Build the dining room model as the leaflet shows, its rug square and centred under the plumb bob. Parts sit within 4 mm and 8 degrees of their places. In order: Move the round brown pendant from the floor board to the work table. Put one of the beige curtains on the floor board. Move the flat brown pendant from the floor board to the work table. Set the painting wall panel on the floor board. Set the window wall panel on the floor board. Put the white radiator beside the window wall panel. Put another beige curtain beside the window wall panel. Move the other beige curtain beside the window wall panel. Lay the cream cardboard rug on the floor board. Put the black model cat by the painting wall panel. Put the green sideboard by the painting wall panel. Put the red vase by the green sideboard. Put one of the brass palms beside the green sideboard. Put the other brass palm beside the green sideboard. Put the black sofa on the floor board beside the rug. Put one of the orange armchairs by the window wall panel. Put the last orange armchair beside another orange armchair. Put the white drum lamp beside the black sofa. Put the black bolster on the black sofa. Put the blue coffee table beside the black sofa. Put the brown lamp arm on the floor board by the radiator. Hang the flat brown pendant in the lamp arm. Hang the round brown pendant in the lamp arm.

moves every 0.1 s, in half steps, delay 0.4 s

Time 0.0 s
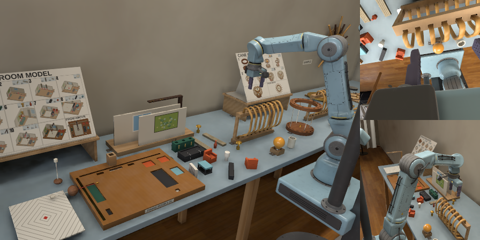C524 R599608612500600500582500557072e660545559

hold
B500501502
B500503508
B500506517
B500509525
B500512533
B501515541
B501518548
B502521555
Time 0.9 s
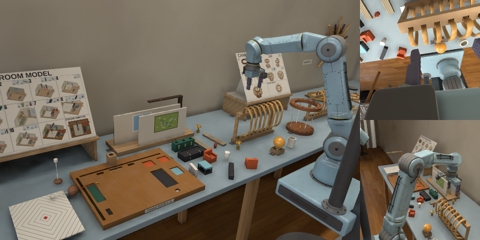C524 R594608606500600500579500561072e657545556

B504523560
B505525565
B506528570
B508530575
B511531578
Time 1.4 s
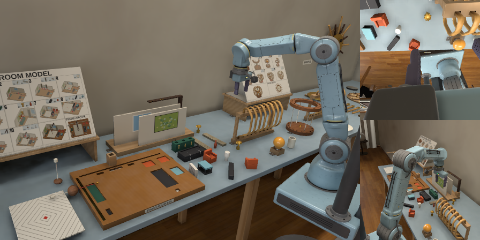C524 R572608580500600500566500575072e643545543

B513531581
B515532583
B517531583
B520529582
B521527582
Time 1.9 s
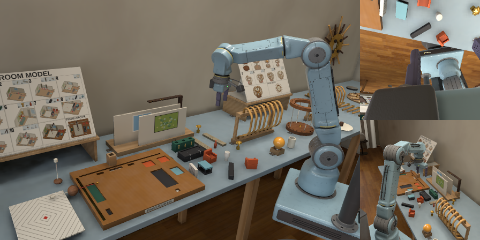C524 R543608531500600500540500592072e624545521

B522526581
B523524579
B523521575
B522518570
B520515565
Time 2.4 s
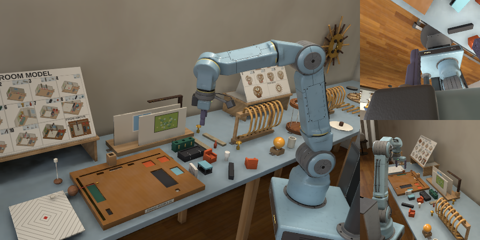C524 R526608481500600500510500600072e607545495

B519513560
B518510554
B516508546
B510505539
B503502533
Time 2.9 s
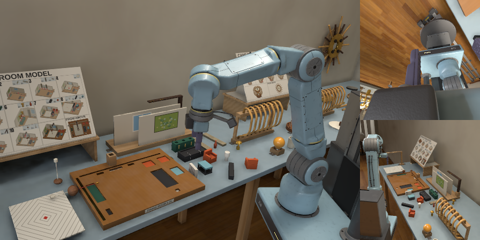C524 R522608441500600500485500599072e597545474

B499500525
B499499516
B500500507
hold
hold
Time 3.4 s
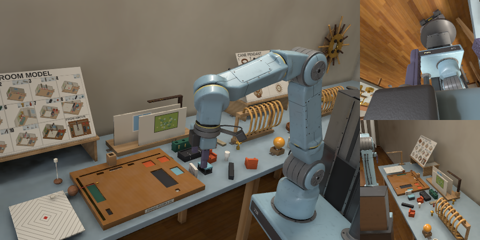C524 R526608424499600500473500596072e596545465

hold
hold
hold
hold
R500506500e500506500
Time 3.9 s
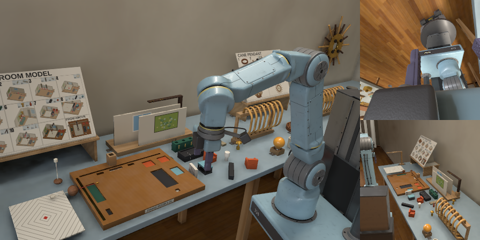C524 R527608424500600500472500596072e596545465

R500518500e500518500
R500528500e500528500
R500526500e500528500
hold
hold
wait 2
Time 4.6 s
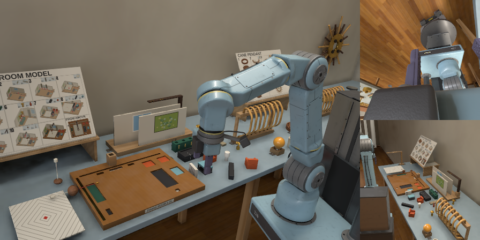C524 R527613424500600500472500596072e596550465

hold
R471516517499514504474
R441532534496532505500
R416544548494550509500
R407546553491562512500
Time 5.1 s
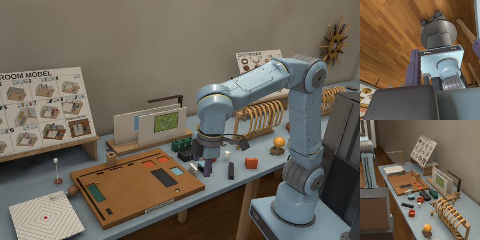C524 R527613424500600500472500596072e596550465

R401548558488574513500
R402548556486578515500
R407544551482580514500
R413540547480580513500
R419538546478578511500
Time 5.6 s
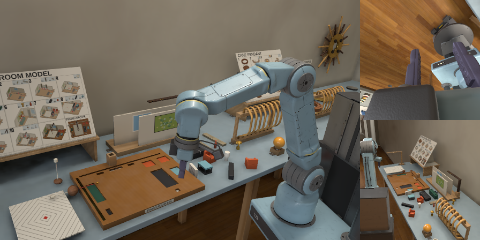C524 R503626438488599495527508596046e585554464

R419538544475578510500
R420538542471576509500
R422536543469576508500
R424536543469576508500
R421538545465576507500
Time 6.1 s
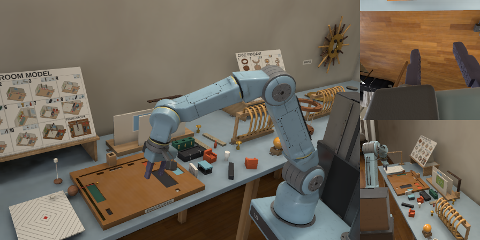C524 R480637451472596489582529550046e572561462

R420538542461574506500
R419536544459570505500
R415538545458570503500
R412542549456568502500
R407546553454568502500
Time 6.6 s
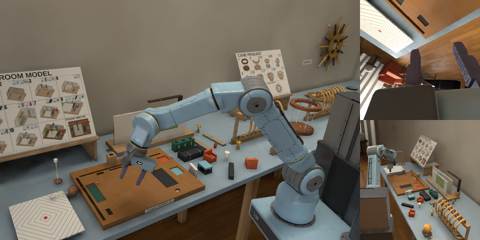C524 R459647463457589484589538475046e558571463

R402546556454564502500
R402546554456556502500
R408544549462544502500
R424542535473530501500
R443540518485516500500
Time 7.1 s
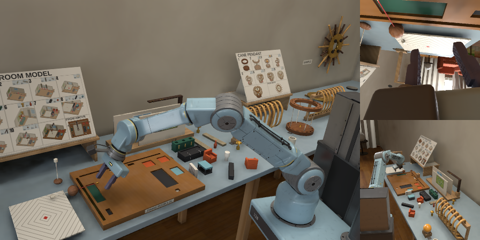C524 R434659477445581480553516417046e540590470

R468524502
hold
hold
R501498498499500502500
hold
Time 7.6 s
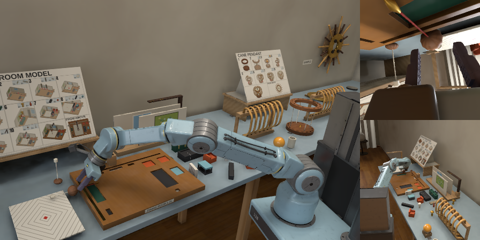C524 R419668484440577478535501407046e528613478

hold
R487516494
R477530492
R477532494
R485518496
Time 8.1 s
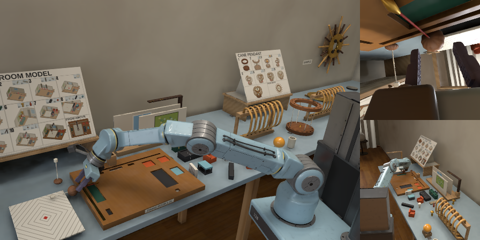C524 R419668483439576478535501406046e528613478

R491510494
R499504496
R501498496502500501500
hold
hold
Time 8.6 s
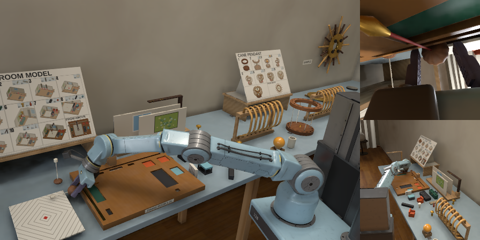C524 R414674481440577478536501407046e525624479

R500500500500500500460
R500500500500500500460
R500500500500500500460
R500500500500500500463
hold
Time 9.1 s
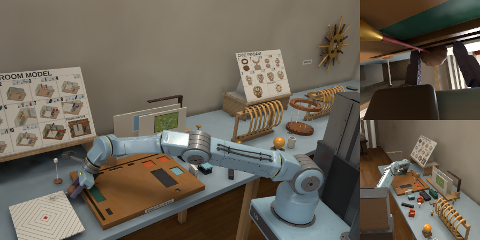C524 R414674481439577478535501407046e525623479

hold
hold
hold
R501476502
R505452504
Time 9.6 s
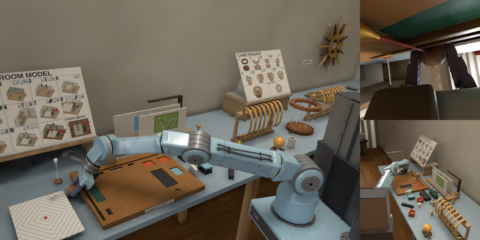C524 R414674481439577478535501407034e525623478

R509438505502498501500
R509436505508492500500
R514414508516484500500
R526394511523480500500
R541398515525478501500
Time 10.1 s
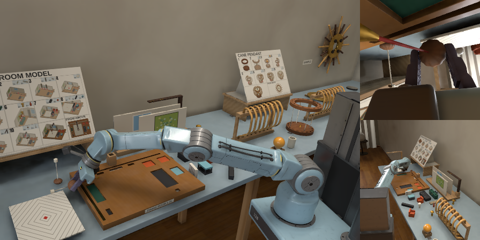C524 R416664482440577479537503407034e526618478

R555416519525476501500
R572438526527474499500
R585456531527472499500
R595474532528468497500
R604488537532466496500
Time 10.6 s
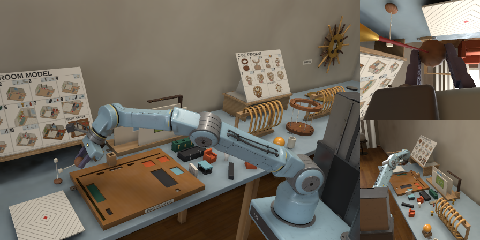C524 R426639486443580484554522419034e533600477

R612498539535462495500
R621502542539456494500
R628504547541452493500
R632502547542448491500
R632502549542446489500
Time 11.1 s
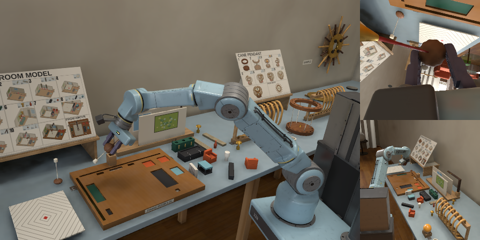C524 R454634496449585491577541450034e553574475

R630502548542442489500
R628504547541440486500
R626502549540442484500
R621502550540442482500
R619502559538440481500
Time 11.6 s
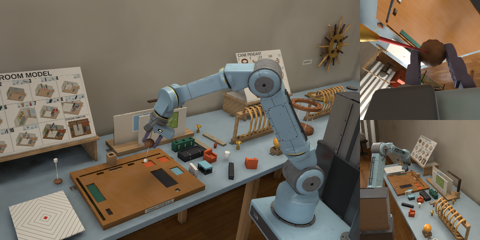C524 R485634507457590501590543505034e578556480

R612502570535440478500
R603502580533440478500
R590502589533438478500
R578502602532438475500
R567500610528440472500
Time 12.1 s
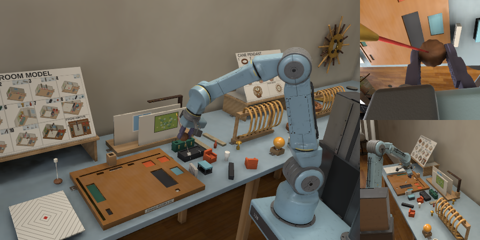C524 R518634522468594512575517564034e599548485

R554500612526442472500
R546502618526440472500
R543502624524440471500
R542500628523440469500
R541500629522440467500
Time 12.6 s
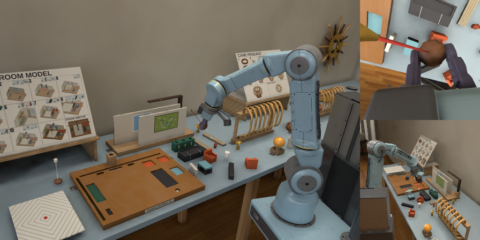C524 R538634549480595524528482594034e603547491

R541500629518440465500
R541500631516442465500
R543500632516444465500
R543500632513446466500
R541502629511448466500
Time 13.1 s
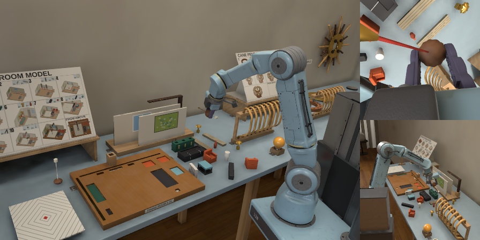C524 R550635583493594534466465587034e594552504

R540512625509452467500
R535526613508458471500
R529544597507464475500
R523564577504468476500
R518582557504472478500
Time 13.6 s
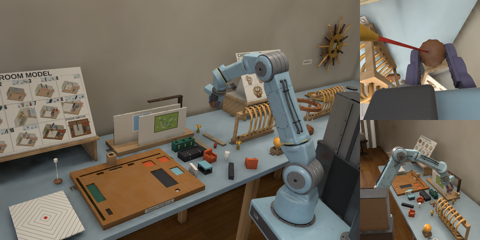C524 R563636621505590544417479552034e589561525

R510596538504472478500
R504604522504474478500
R507598512503478482500
R514572510501486490500
R517546513500492494500
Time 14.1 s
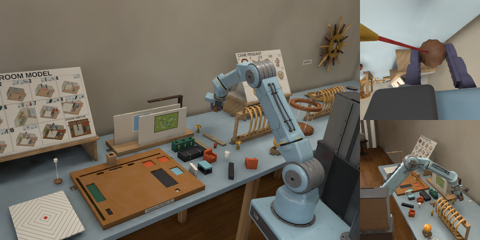C524 R568657638511587549403497526034e585574542

R517534513
R514528510500500500500
R507514504
hold
hold
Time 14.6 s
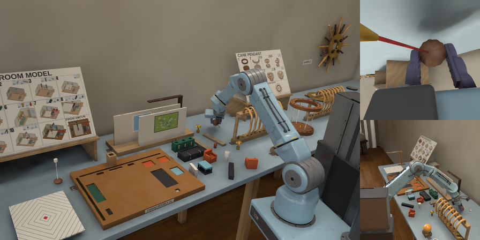C524 R571672641513585551402506517034e582583550

hold
R499506502
R499510502499498502500
R499508502
R500502500
hold
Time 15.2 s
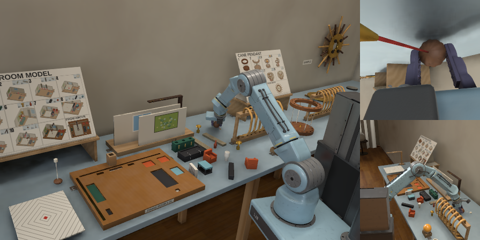C524 R572674641513585551402505517034e582584551

hold
R500500500500500500512
hold
hold
hold
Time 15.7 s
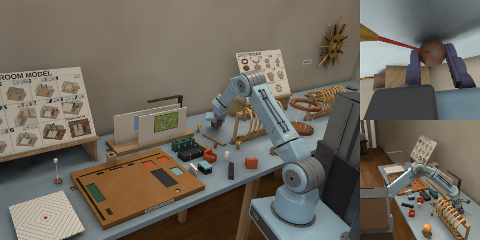C524 R572675642512586550401504516034e582584551

hold
hold
hold
hold
hold
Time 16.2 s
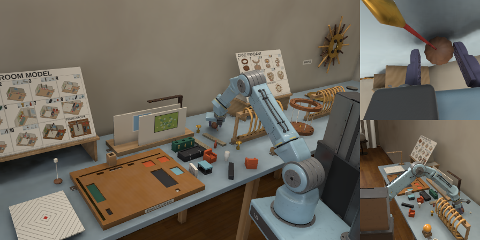C524 R572675642512586550401504516046e582584551

hold
hold
hold
hold
hold
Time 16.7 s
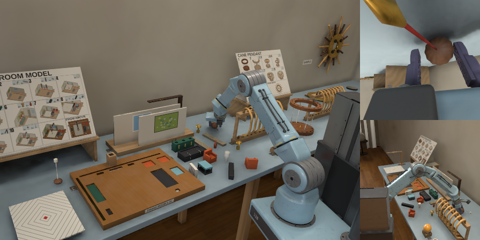C524 R572675642512586550401504516046e582584551

hold
hold
hold
hold
hold
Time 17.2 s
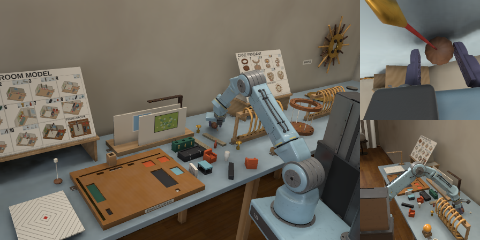C524 R572675642512586550401504516046e582584551

hold
hold
hold
hold
hold
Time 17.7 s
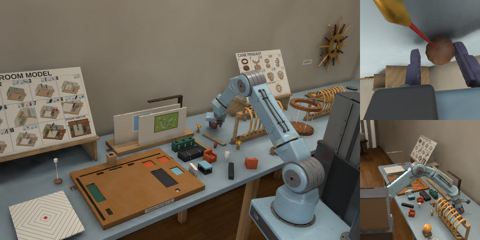C524 R572675642512586550401504516046e582584551

hold
hold
hold
hold
hold
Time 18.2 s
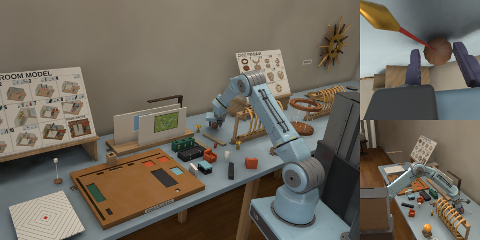C524 R572675642512586550401504516046e582584551

R503494497
R505486491
R502476486
R497470482
R491468481
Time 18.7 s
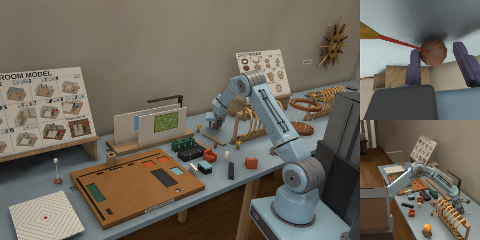C524 R572675641512586550401504516046e583584551

R485468479500500500478e491480473
R478474473
R473480462500498500500
R466488435499492504500
R459492408498486506500
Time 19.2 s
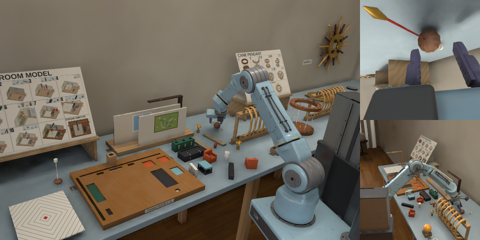C524 R571667637512585551401504516043e583578545

R453494390498482506500
R451494385498480506500
R451494385498478508500
R449494384499474510500
R449494382501472511500
